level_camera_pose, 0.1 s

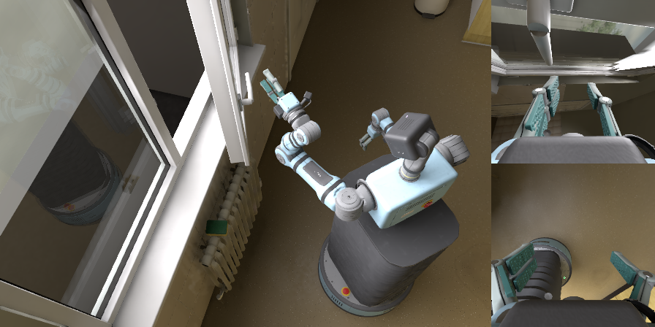R 452 1918 1116, 5 100 2, 90 -5 43, 120. L -39 1152 930, -53 -18 83, 4 -98 -19, 50. Camera 2611, -9 88 47, 100 10 0
R613979529505600502590495543120 L490788483447482583504402481050

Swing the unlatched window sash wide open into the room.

L488782471457479588515402483050
